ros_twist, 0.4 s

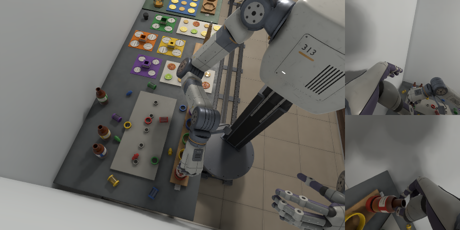R 501 -109 153, 26 -24 -93, 68 73 0, 9, tips 15 29 124, 16 60 126, 6 45 63, -10 43 56, -22 41 51. L 425 113 414, -9 -85 -52, -85 34 -41, 96, tips 15 11 123, 21 -104 125, 4 -104 125, -13 -105 122, -28 -103 103. Base. Camera 662 -72 860, -37 -27 -89, -67 74 5

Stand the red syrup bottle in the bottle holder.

right_twist: {linear: {x: 0.000, y: 0.000, z: -0.006}, angular: {x: 0.03, y: 0.00, z: 0.00}}
right_gripper: {position: 0.000}
right_thumb: {thumb_x: 0.000, thumb_y: 0.000, thumb_z: 0.000}
right_index: {index_x: 0.000, index_y: 0.000, index_z: 0.000}
right_middle: {middle_x: 0.000, middle_y: 0.000, middle_z: 0.000}
right_ring: {ring_x: 0.000, ring_y: 0.000, ring_z: 0.000}
right_little: {little_x: 0.000, little_y: 0.000, little_z: 0.000}
left_twist: {linear: {x: 0.000, y: 0.000, z: 0.000}, angular: {x: 0.00, y: 0.00, z: 0.00}}
left_gripper: {position: 0.096}
left_thumb: {thumb_x: 0.000, thumb_y: 0.000, thumb_z: 0.000}
left_index: {index_x: 0.000, index_y: 0.000, index_z: 0.000}
left_middle: {middle_x: 0.000, middle_y: 0.000, middle_z: 0.000}
left_ring: {ring_x: 0.000, ring_y: 0.000, ring_z: 0.000}
left_little: {little_x: 0.000, little_y: 0.000, little_z: 0.000}
cmd_vel: {linear: {x: 0.000, y: 0.000}, angular: {z: 0.000}}
